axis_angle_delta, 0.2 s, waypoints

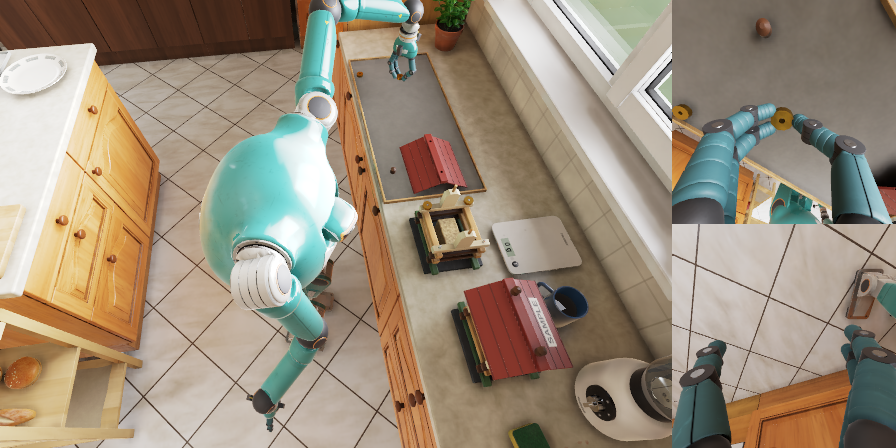R 3 -435 414, 1 1 -100, 0 100 1, 126, tips 0 -75 146, 12 74 147, -12 74 147. L 265 696 985, 0 0 -100, 84 -54 0, 16, tips 0 17 145, 12 -17 147, -12 -16 147. Base. Camera 234 -480 1866, -9 49 -86, 98 18 0

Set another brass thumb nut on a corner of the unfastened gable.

right position: -0.1 0.0 0.0; rotation: -0.27 0.85 0.45 0.6; index: 0.0 0.0 0.0; middle: 0.0 0.0 0.0
left position: 2.2 -5.4 2.7; rotation: 0.16 0.07 0.98 1.8; gripper: 0.2; thumb: 0.0 -1.1 -0.4; index: 0.0 0.9 -0.3; middle: 0.0 0.9 -0.3
base: 0.1 0.0 0.0
